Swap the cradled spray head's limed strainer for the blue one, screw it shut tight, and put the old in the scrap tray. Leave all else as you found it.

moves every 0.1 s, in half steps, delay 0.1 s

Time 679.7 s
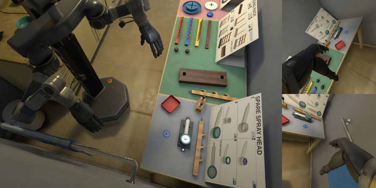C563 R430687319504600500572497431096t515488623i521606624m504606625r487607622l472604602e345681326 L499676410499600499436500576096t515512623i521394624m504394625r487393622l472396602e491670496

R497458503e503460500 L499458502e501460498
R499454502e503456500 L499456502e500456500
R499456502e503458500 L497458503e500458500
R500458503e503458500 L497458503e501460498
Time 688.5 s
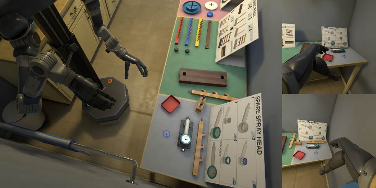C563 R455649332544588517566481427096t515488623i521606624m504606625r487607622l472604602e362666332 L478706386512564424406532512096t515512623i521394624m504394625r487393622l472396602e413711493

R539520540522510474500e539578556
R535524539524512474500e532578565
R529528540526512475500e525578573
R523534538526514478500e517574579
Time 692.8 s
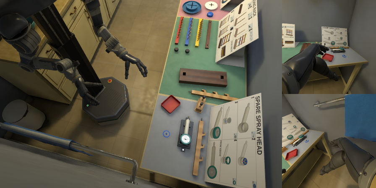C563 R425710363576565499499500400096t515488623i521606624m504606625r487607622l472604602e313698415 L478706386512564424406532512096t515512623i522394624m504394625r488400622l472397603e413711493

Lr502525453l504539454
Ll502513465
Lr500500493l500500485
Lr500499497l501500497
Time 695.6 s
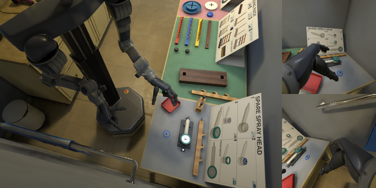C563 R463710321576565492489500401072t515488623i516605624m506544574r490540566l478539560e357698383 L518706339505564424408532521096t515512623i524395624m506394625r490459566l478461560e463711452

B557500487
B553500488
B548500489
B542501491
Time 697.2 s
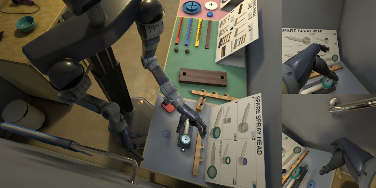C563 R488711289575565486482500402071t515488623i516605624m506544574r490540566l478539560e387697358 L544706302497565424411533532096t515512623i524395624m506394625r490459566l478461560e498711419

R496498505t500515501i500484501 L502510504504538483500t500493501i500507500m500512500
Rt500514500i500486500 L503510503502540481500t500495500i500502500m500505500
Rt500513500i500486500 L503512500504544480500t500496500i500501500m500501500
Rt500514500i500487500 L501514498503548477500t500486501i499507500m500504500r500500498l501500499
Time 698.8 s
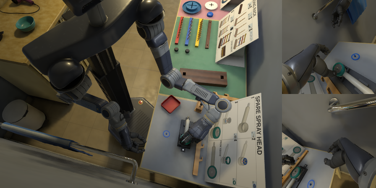C563 R488710289575565486481500402015t515526624i516568625m506543574r490540566l479539560e386697358 L544723302472595483575532558074t515498625i524409626m506408625r490460566l479461560e529699376

Rl500500499 L493520499507570467500
L493520499506562471500
L496520499505550475500
L496526502503534484500
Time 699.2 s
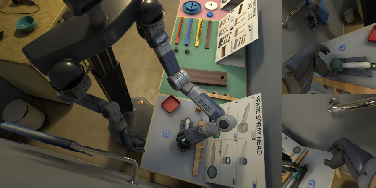C563 R488710289575565486481500402017t515524624i515570626m506543574r490540566l479539559e386697358 L544728302492600498599508513074t515498625i524409626m506408625r490460566l479461560e536688366

R500500503 L497536503502518491500
L499540502
L500534500
L499520502
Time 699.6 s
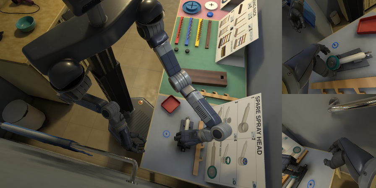C563 R488711289575565486481500402017t515524624i515570626m506543574r490540567l478539559e386697358 L544735302500600501600500496074t515498625i524409626m506408625r490460566l479461560e536686364

hold
hold
hold
Lt500498500i500502500m500503500
L502498501t500490500i500510500m500512500
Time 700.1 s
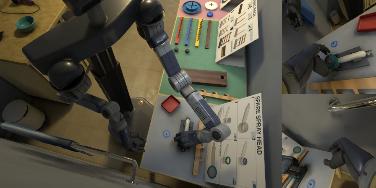C563 R488711289575565486481500402017t515524624i515570626m506543574r490540567l478539559e386697358 L544738302500600500600500496074t515498625i524409626m506408625r490460566l479461560e536686364

L502498501500488500500t500489500i500511500
L500498500500474500500t500490500i500511500m500512500
L499500502498466499500t500491500i500509500m500505500
L500498503498464499500t500497500i500502500m500502500
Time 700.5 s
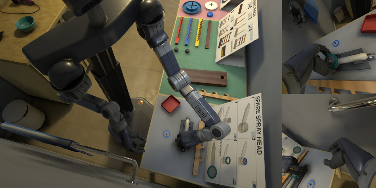C563 R488711289575565486481500402017t515524624i515570626m506543574r490540567l478539559e386697358 L544738302500600500600500509054t515489625i524419626m506420626r490460566l479461560e535688365

L500498503500462500500t501483498i499507499m500508498r500500498l500500498
L500500503500466500500t503470494i498514498m500514496r500500497
L500500503499480502500t504466492i498517497m500517495l501500497
Lt504465491i498520496m500520495r500500497l501499497
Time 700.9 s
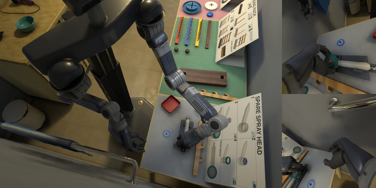C563 R488711289575565486481500402017t515524624i515570626m506543574r490540567l478539559e386697358 L544738302500600500594500534052t514487625i524420626m506420625r490460564l478461558e532694371

L499498502500498500500r500500497
Ll501500498
Lr500500497l500500498
L499498502500494500500t504467492i498518497m499517495l500500498
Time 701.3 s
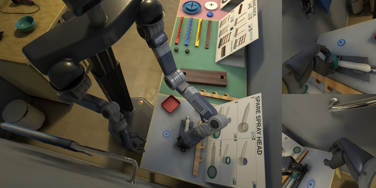C563 R488711289575565486481500402017t515524624i515570626m506543574r490540567l478539559e386697358 L544738302500600500593500536051t515487625i524421625m506421625r490460561l479460555e532695372

L499500502500456500500t503471494i499516498m499515496r500499497l500500498
L499498502498414499500t503474495i499514498m500514497r500499497l500499498
L497498503498396499500t502476496i499513498m500513497l500499498
L497498503500392500500t502478496m500512497r500499498
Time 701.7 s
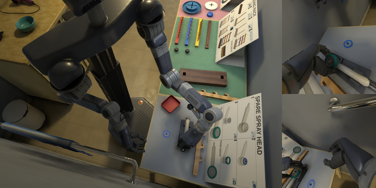C563 R488711289575565486481500402017t515524624i515570626m506543574r490540567l478539559e386697358 L544738302500600500570500571051t515487625i524421626m506421626r490459558l478459553e526701378

L499498502500392500500t502479496i498512498r500499499l500499499
L499498502498392499500m500511497
L497498500497394500500t502480497i499511499r499498499e444518539
L497496500497396500500i499510499m500510498e445510519
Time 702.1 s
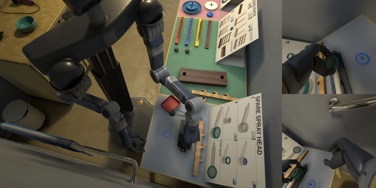C563 R488711289575565486481500402017t515524624i515570626m506543574r490540567l478539559e386697358 L544738302500600501506499600052t515488624i524421625m506422625r490458556l478458551e513709391

L497496500498396499500e447502498
L496498499501398498500t502481498e458496478
L496498499500396500500
L496498499500392500500
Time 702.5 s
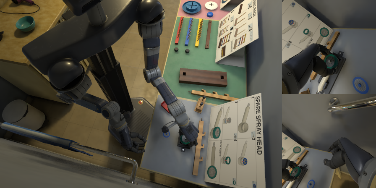C563 R488711289575565486481500402017t515524624i515570626m506543574r490540567l478539559e386697358 L544738302499600500427499568052t515488624i524421626m506421625r490457556l478458551e502710392

L496498499501392498500
L497496500501392498500
L497496500500392500500
L497498500502392501500
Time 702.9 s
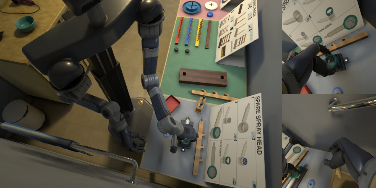C563 R488711289575565486481500402017t515524624i515570626m506543574r490540567l478539559e386697358 L544738302500600499400500493052t515488624i524421626m506422625r490457556l478458551e498705378

L498498499502392501500
L498496499502394501500
L497496500502428501500
L497496500500472500500t504480498
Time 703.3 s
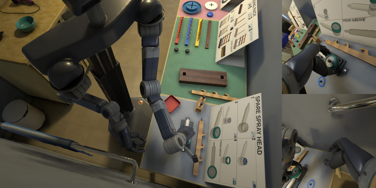C563 R488711289575565486481500402017t515524624i515570626m506543574r490540567l478539559e386697358 L544738302500600500434500425052t514488624i524421626m506421625r490457556l478458551e499691357

hold
hold
L500498500502504501500t502488499i499506499m500506499
L500498500502506501500t499498500i500501500m500501500
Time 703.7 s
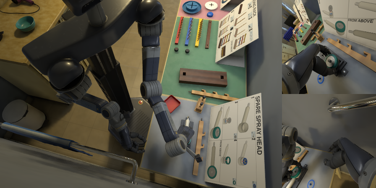C563 R488711289575565486481500402017t515524624i515570626m506543574r490540567l478539559e386697358 L544738302500600500438500422052t516488625i524421626m506421625r490457556l478458551e500688354

L500498500500508500500t499501500i500499500m500499500
L499498502500514500500t499503500i500498500m500498500
L499498502500550500500t499504500i500497500m500497500
L499498502500588500500t500505500i500495500m500494500r500501501l500501501e479564576
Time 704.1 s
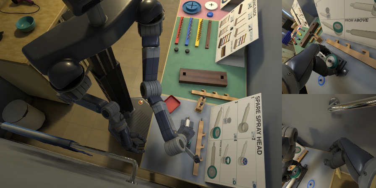C563 R488711289575565486481500402017t515524624i515570626m506543574r490540567l478539559e386697358 L544737302500600500429500429057t515490625i524418626m506419626r490457556l478458551e499689355

L497500503498606499500t500503500m501494500r500501502l500500503
L497498503498608499500m501496500r500502506l500501504
L497498503500610500500m500499500r500501504l501502506
L500500503501608498500t500499500r501503504
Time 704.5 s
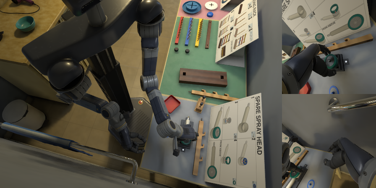C563 R488711289575565486481500402017t515524624i515570626m506543574r490540567l478539559e386697358 L544737302500600500400500490065t515494625i524414626m506413626r490458558l478459554e497703374

L500500503501606498500r500501505l501500502
L500500503500604500500l500500502
L500498503500604500500
L502498501500602500500e535506526
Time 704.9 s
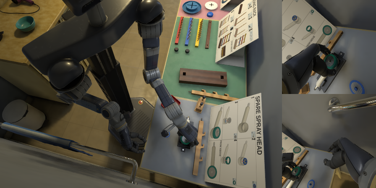C563 R488711289575565486481500402017t515524624i515570626m506543574r490540567l478539559e386697358 L544738302500600501431499573065t515493625i524414626m506413626r490460565l478460558e501710390

L502500501499602502500r500500501l501501501e552500512
L503504505499604502500
L503502503500606500500
L502498501502608501500
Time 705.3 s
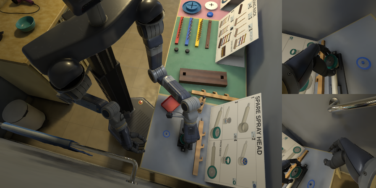C563 R488711289575565486481500402017t515524624i515570626m506543574r490540567l478539559e386697358 L544738302501600500503500600065t515493625i524414626m506413626r490460566l479461560e510710392

L502498501502608501500
L502498501500608503500
L502498504502610501500
L502498504502610501500
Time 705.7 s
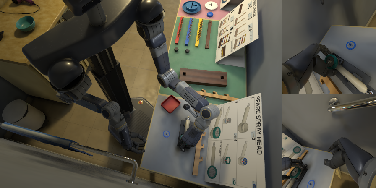C563 R488711289575565486481500402017t515524624i515570626m506543574r490540567l478539559e386697358 L544738302501600500575500566065t515493625i524414626m506413626r490460566l479461560e523703380

L500498503502608501500
L500496503502606501500
L500496503500576500500
L500496503500532500500
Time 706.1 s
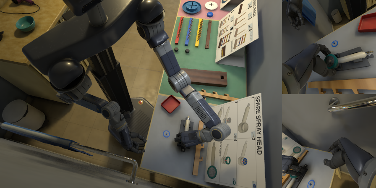C563 R488711289575565486481500402017t515524624i515570626m506543574r490540567l478539559e386697358 L544737302500600500600500492065t515493625i524414626m506413626r490460566l479461560e535687364

hold
hold
L499500502500496500500t500501500i500501500m500502500
L498500499t500492500i500509500m500505500
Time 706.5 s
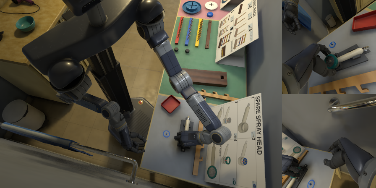C563 R488710290575565486481500402017t515524624i515570626m506543574r490540567l478539559e386697358 L544737302500600500599500485065t515493625i524414626m506413626r490460566l479461560e536683361

L498500499500496500500t500490500
L499498502498494499500i500504500m500505500
L499498504498494499500t500503500i500499500m500505500
L497498503500488500500t501500499i500502499m500502499
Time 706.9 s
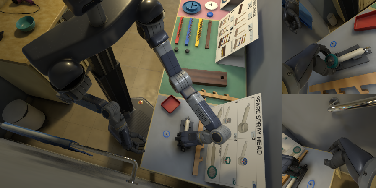C563 R488711289575565486481500402017t515524624i515570626m506543574r490540567l478539559e386697358 L544737302500600500599500489055t514488625i524419626m506418626r490460566l479461560e536684362

L499500502500452500500t501492499i499506499m500504499r500499498l500499498
L499500502500412500500t502483498i499509499m500506498r500500497l501500497
L500498503499394502500t502482498m500507498l501500497
L499498504497392500500t502481498i499510499m500509498r500500497l501500497
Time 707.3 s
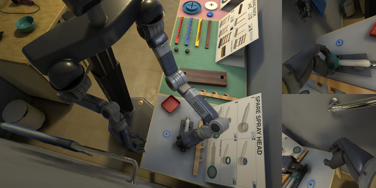C563 R488711289575565486481500402017t515524624i515570626m506543574r490540567l478539559e386697358 L544738302500600501594500534053t514488624i524420625m506421625r490460564l479461558e533692369

L497498503498392499500i499511499r500500497
L497498500500390500500l500500498
L497498500499390502500r500500497l500500498
L497498500497392500500
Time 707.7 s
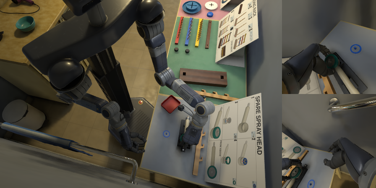C563 R488711289575565486481500402017t515524624i515570626m506543574r490540567l478539559e386697358 L544737302500600501538499592052t514488624i524421625m506421625r490460561l479461555e519706384

L497498500498394499500r500499497l500499498
L497496500500396500500e451510522
L496496499500396500500e450504498
L496498499500396500500t503482498r500499498l500499498e453498479
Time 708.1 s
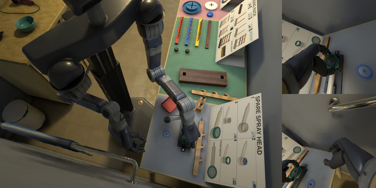C563 R488711289575565486481500402017t515524624i515570626m506543574r490540567l478539559e386697358 L544737302499600500469499595052t514488624i524421625m506421625r490460558l478460553e507710394

L496500499500396500500
L496500499501394498500
L497498497501392498500r499498499
L497498497501390498500
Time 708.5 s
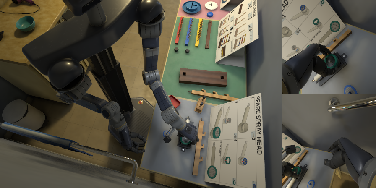C563 R488711289575565486481500402017t515524624i515570626m506543574r490540567l478539559e386697358 L544737302499600500406499535052t514488624i524421625m506421625r490459556l478459551e500709387

L497498497502390501500
L496496499502392501500
L497496497503392500500
L497496497503394500500
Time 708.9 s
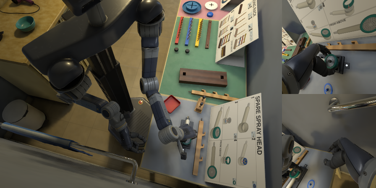C563 R488711289575565486481500402017t515524624i515570626m506543574r490540567l478539559e386697358 L544737302500600499411499454052t514488624i524421625m506421625r490457556l478459551e497699367

L496496499500428500500t505482498
L497496500500472500500
hold
L498496499
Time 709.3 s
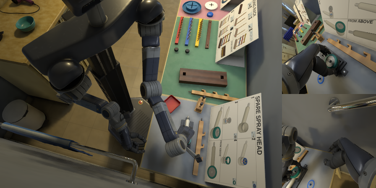C563 R488711289575565486481500402017t515524624i515570626m506543574r490540567l478539559e386697358 L544737302501600500438500421052t514488624i524421625m506421625r490457556l478459551e500688354

Lt503484498i499509499m500507499
L498498499502504501500t501494500i499504500m500503500
L498498499502506501500t500501500i500499500m500499500
L498498499500508500500t500502500i500498500m500498500
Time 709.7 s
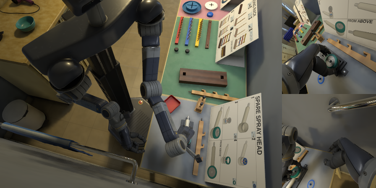C563 R488711289575565486481500402017t515524624i515570626m506543574r490540567l478539559e386697358 L544737302500600500437500422053t515488625i524420626m505421625r490457556l478459551e500688354

L498498499499512502500t500503500i500497500m500497500
L498498499499542502500t500504500i500497500m500496500
L497498500500582500500t500504500i500496500m501495500r500500503l500500502e478558567
L495498503501604498500t500502500m501496500r500501504l500501503
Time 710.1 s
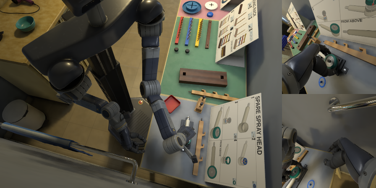C563 R488711289575565486481500402017t515524624i515570626m506543574r490540567l478539559e386697358 L544737302500600499426499432059t515491625i524417626m505417625r490457556l478459551e499691357

L496498505501610498500m501498500r500502507l501502506
L499498504501610498500
L500498503500608500500r500499504l500500503
L502500501500608500500r500500502l500500502
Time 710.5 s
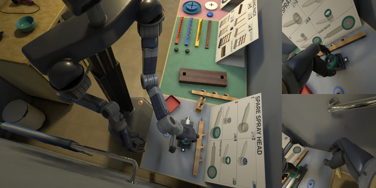C563 R488711289575565486481500402017t515524624i515570626m506543574r490540567l478539559e386697358 L544737302500600500401500517064t515493625i524414626m506414625r490459563l479461557e498705378

L502500501500608500500r500500502
L500498503500606500500r500501502
L500498503498604499500l501500501e534506528
L502498501497604500500e552502512
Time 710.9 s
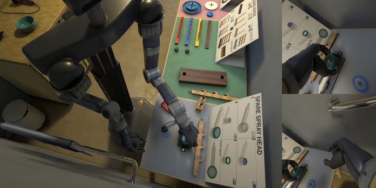C563 R488711289575565486481500402017t515524624i515570626m506543574r490540567l478539559e386697358 L544737302500600501445499583064t515493625i524414626m506414625r490459565l478461558e502710392

L503502503500604503500
L503502503502604501500l500500501e555484468
L502498501500608500500
L502498501500610500500
